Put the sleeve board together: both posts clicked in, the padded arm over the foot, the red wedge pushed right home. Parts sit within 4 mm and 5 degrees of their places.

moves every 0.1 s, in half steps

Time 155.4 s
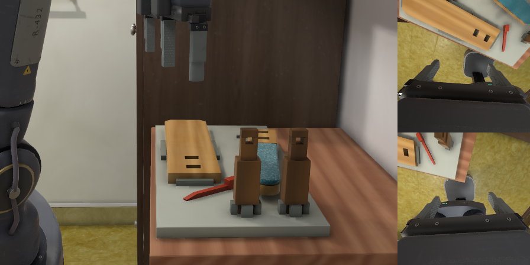C516 R491541486500600500538500408110e453480418 L477550581500600500538500408110e402483558

R498498498 L498498498
B500500494
B500500479
B500500462
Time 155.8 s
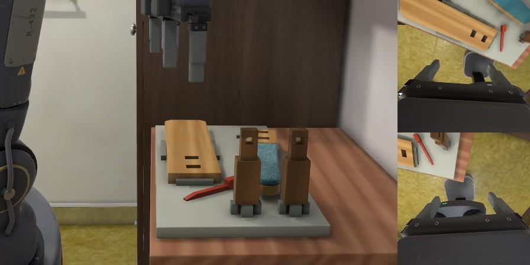C516 R491541484500600500536500407110e452480417 L479550580500600500536500407110e404483557

B500500452
R498500498 B500500455
B500500467
B500500486
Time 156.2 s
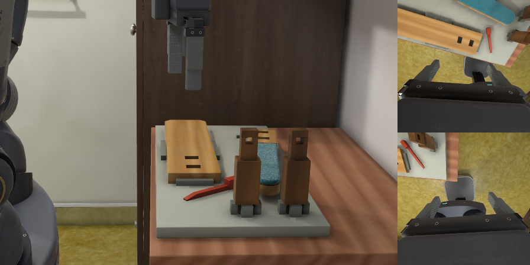C516 R492541472500600500524500403110e444480411 L492550568500600500524500403110e415483556

hold
hold
hold
hold
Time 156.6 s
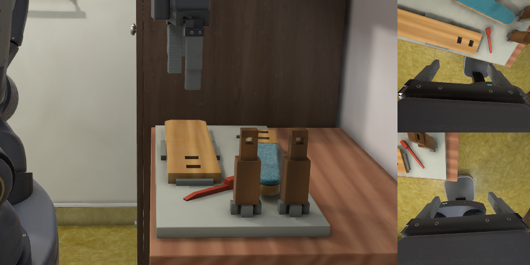C516 R492541472500600500524500403110e444480410 L492550568500600500524500403110e415483556

L503500488500492500497
L511502475500482500490
L523508452500466500500
L534512431500452500480
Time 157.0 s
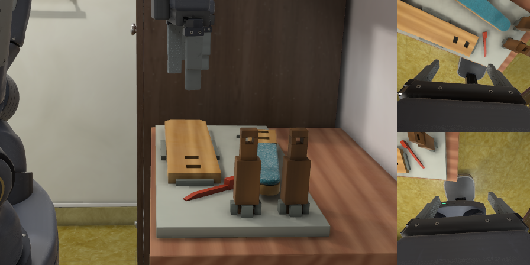C516 R492541472500600500524500403110e444480410 L495551562500600500541500409107e417483555

L541514418500442500500
L546514411500434500481
L547514409500432498500
L544514410500432498491
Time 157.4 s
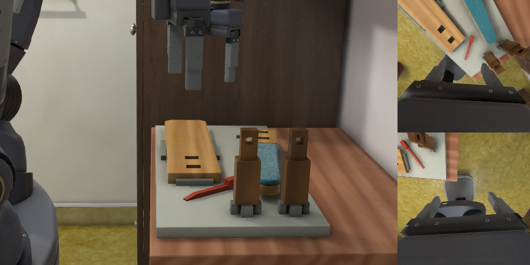C516 R492541472500600500524500403110e444480410 L505555544500600500577500437074e427484550

L547514409500432498500
L547516409500432500490
L547516409500432500500
L544518412500434500495
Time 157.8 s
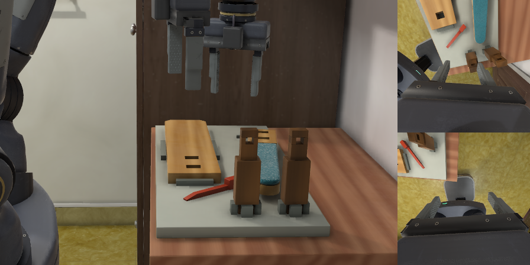C516 R492541472500600500524500403110e444480410 L516558525499600500598501481057e438486540

L537530426500444498500
L529542443498456498500
L516540468498474498500
L505530489
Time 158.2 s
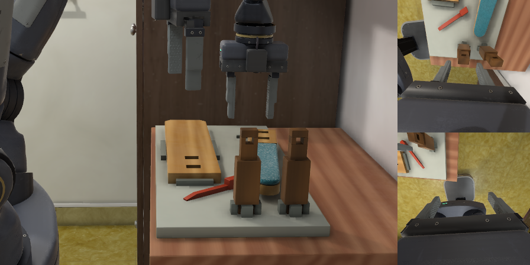C516 R492541472500600500524500403110e444480410 L521566514500600500600500507057e446489532

L498516500500498500500
hold
hold
L498498500
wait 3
L496498500
hold
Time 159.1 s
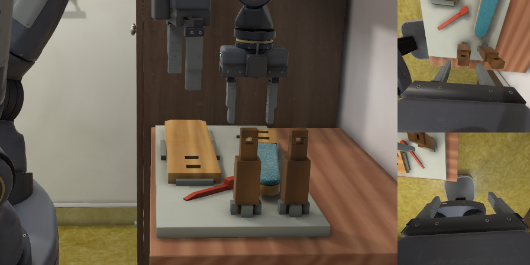C516 R492541472500600500524500403110e444480410 L521567514499600500600501508057e447490531

hold
L498498500
hold
L498506500
L498522502
L498542502
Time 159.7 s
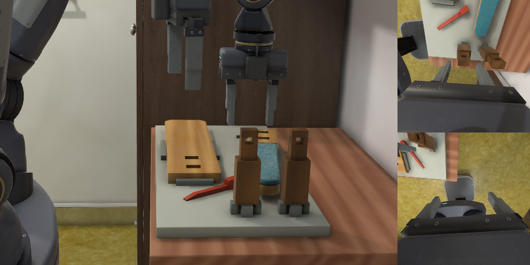C516 R492541472500600500524500403110e444480410 L521569514500600500600500508057e447490531

L498560502
L498562502
L498550502
L498532502
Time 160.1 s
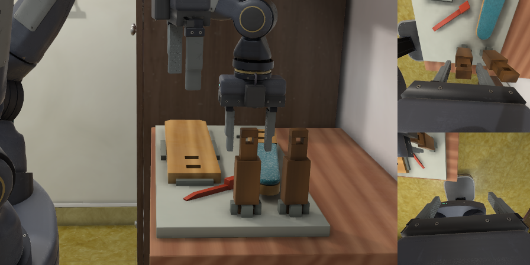C516 R492541472500600500524500403110e444480410 L521581515499600500600501508057e451492531

L498514502
hold
hold
hold
L498498500500500498460
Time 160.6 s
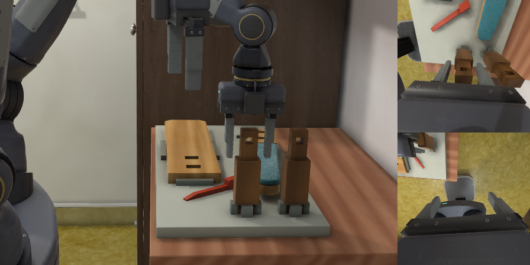C516 R492541472500600500524500403110e444480410 L521583515499600500600501508057e451493531

L498498500500500498460
L498498500500500500460
hold
L498498500
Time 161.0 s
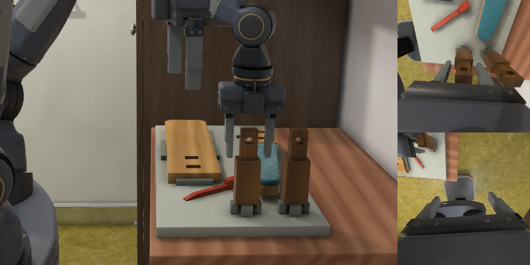C516 R492541472500600500524500403110e444480410 L521583515500600500600500508057e451493531

hold
L496498500500500500460
L498498500500500500460
L498498500
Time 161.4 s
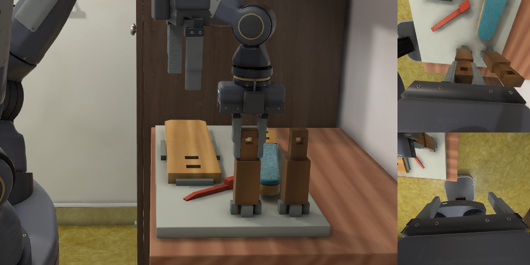C516 R492541472500600500524500403110e444480410 L521583515500600500600500508029e451493531

hold
L498490500
L498476502
L492458513
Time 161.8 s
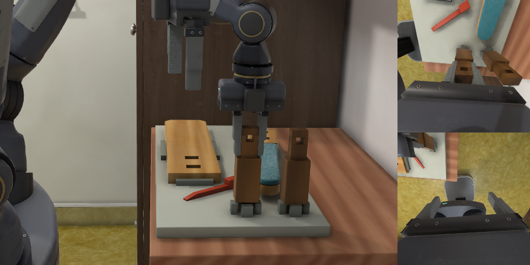C516 R492541472500600500524500403110e444480410 L521581515500600500600500508029e450492531

L484438532
L473440561
L462460584
L454484602
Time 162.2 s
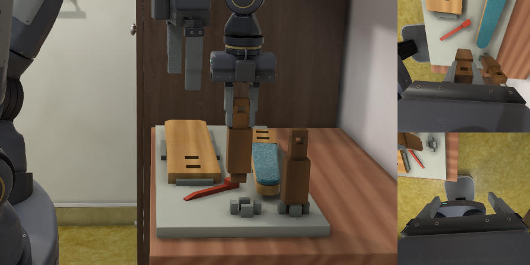C516 R492541472500600500524500403110e444480410 L516571526500600500600500508029e442488537

L454494604
L454498605
L454498602
L454498605
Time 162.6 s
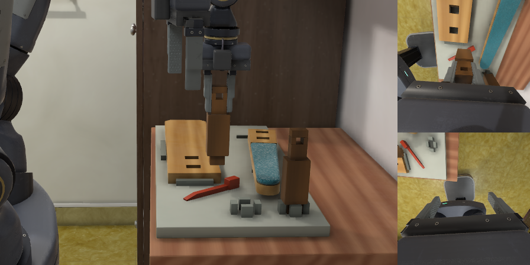C516 R492541472500600500524500403110e444480410 L507570548500600500600500508029e433485546

L454496605
L457496600
L457496596
L465504575
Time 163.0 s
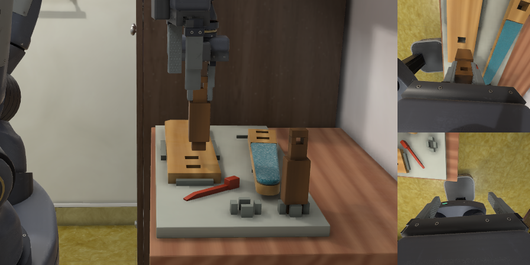C516 R492541472500600500524500403110e444480410 L499570567500600500600500508029e426484553

L479516544
L492516517
L498508504
hold
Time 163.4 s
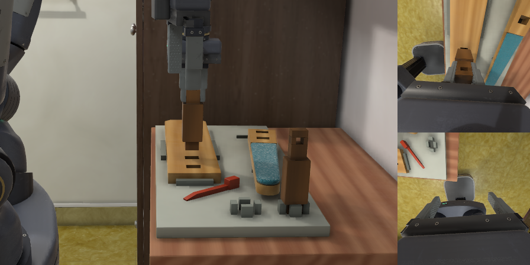C516 R492541472500600500524500403110e444480410 L495573575500600500600500508029e426485554

hold
L498510496
L498520496
L498524498
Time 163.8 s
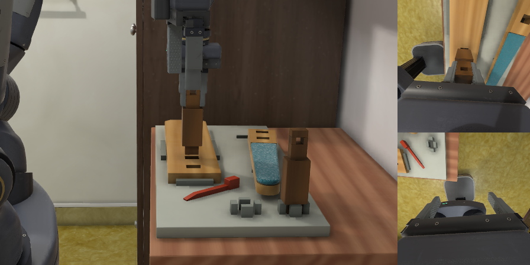C516 R492541472500600500524500403110e444480410 L495576575500600500600500508029e426485554

L498520500
L498516500
L498512498
L498508498
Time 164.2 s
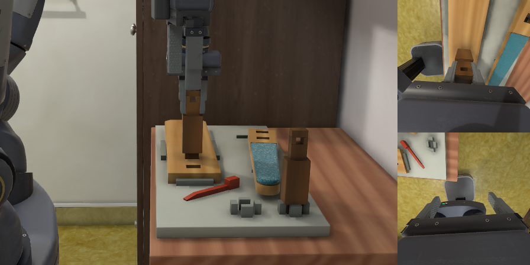C516 R492541472500600500524500403110e444480410 L495580575500600500600500508029e428486555

hold
hold
hold
L498508500
L498518500
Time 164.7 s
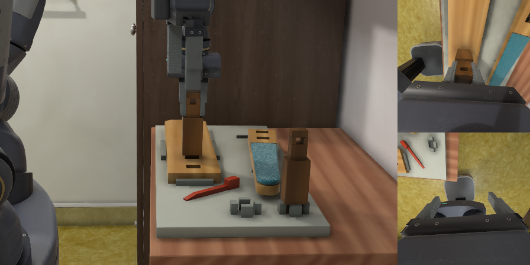C516 R492541472500600500524500403110e444480410 L495580575500600500600500508029e428486555

L498524500
L498524498
L496526498
L496532500
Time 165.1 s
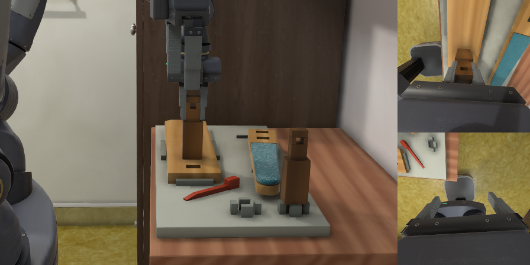C516 R492541472500600500524500403110e444480410 L495583575500600500600500508029e430486555

L496534500
L496532500
L496524500
L496514500
L496502500
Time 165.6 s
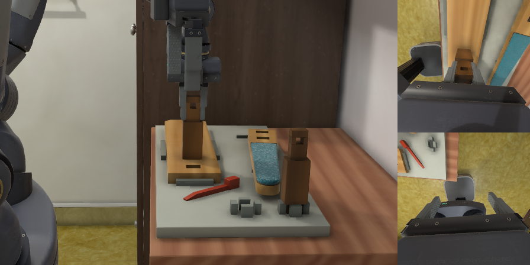C516 R492541472500600500524500403110e444480410 L495583575500600500600500508029e430487555

L496494500
L496492500
hold
hold
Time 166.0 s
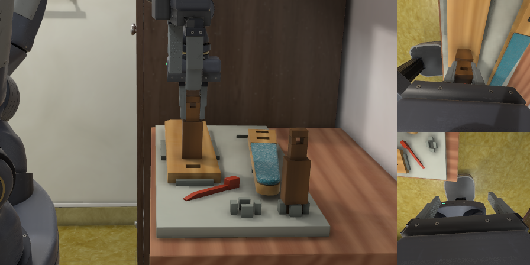C516 R492541472500600500524500403110e444480410 L495582575500600500600500507029e429486555

hold
L498498498
L498502498500500500528
L498502500
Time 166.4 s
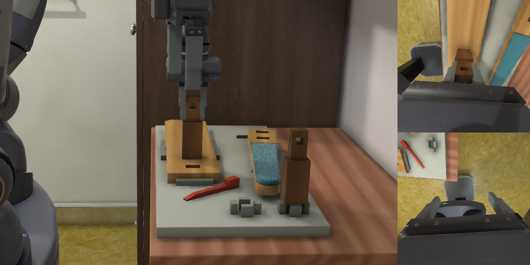C516 R492541472500600500524500403110e444480410 L495583575500600500600500507029e429486555

hold
hold
hold
hold
L498496498
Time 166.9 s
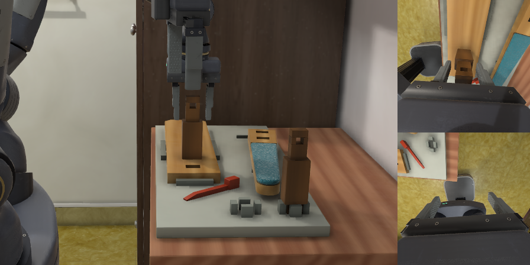C516 R492541472500600500524500403110e444480410 L495583575500600500600500507057e429486555

L498484498
L498468498
L498440498
L500416496
